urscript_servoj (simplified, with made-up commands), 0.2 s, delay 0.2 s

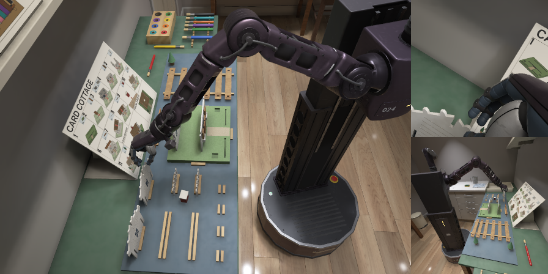R joints 23 125 -100 87 36 -10 150, 60 -740 150, 22 -16 -96, -27 -96 10, 15, tips 12 26 104, 20 53 105, 5 53 105, -8 34 55, -18 32 50. Torso joints 693. Base. Camera 558 -627 877, -60 9 -80, 21 98 -5
servoj([0.3943, 2.1895, -1.7378, 1.5152, 0.6234, -0.1720, 2.6218])
rq_move(209)
set_thumb([0.012, 0.026, 0.104])
set_index([0.020, 0.053, 0.105])
set_middle([0.005, 0.053, 0.105])
set_ring([-0.008, 0.034, 0.055])
set_little([-0.018, 0.032, 0.050])
set_torso([0.693])
set_base([0.000, 0.000, 0.0000])

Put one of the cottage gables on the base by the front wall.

servoj([0.3851, 2.1554, -1.7372, 1.4789, 0.6513, -0.1877, 2.6344])
rq_move(207)
set_thumb([0.013, 0.025, 0.104])
set_index([0.020, 0.054, 0.105])
set_little([-0.018, 0.033, 0.050])
set_base([0.000, 0.000, -0.0001])
